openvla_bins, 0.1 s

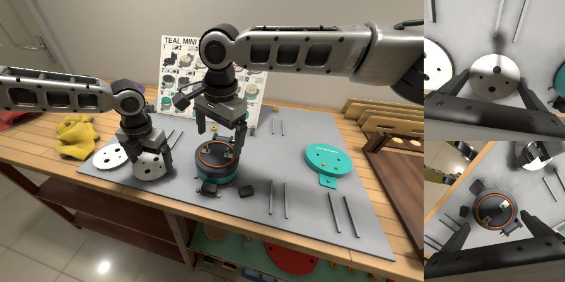R 16 -3 421, 0 74 67, -71 -47 53, 110. L -177 64 490, 0 74 67, 96 19 -21, 105. Base. Head 1 42. Camera 405, 0 -74 -67

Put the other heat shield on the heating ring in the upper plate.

133 125 124 128 117 118 255 128 126 126 128 128 128 238 128 128 128 128 128
